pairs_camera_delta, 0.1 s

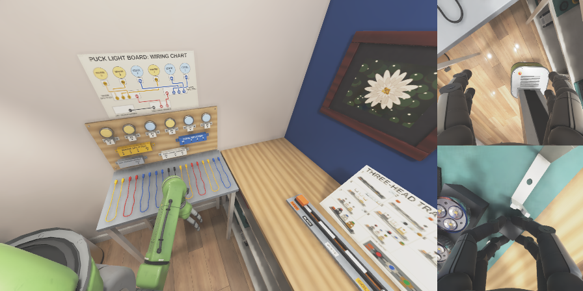R 643 726 262, 1 79 62, -57 51 -64, 6, tips 20 -13 145, 18 9 146, -18 14 146, -18 -8 146. L -160 350 677, 0 79 62, 98 14 -17, 126, tips 18 74 147, 18 -74 147, -18 -74 147, -18 74 147. Base. Camera 772, 0 -79 -62

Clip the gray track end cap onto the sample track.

R: position x=+0 y=-1 z=-1 grip=-6 thumb thumb_x=-1 thumb_y=+27 thumb_z=-16 index index_x=+0 index_y=-38 index_z=-27 middle middle_x=+0 middle_y=-40 middle_z=-26 ring ring_x=+0 ring_y=+38 ring_z=-28 | L: position x=+0 y=+0 z=+0 | base forward=+0 left=+0 turn_left=+0.0
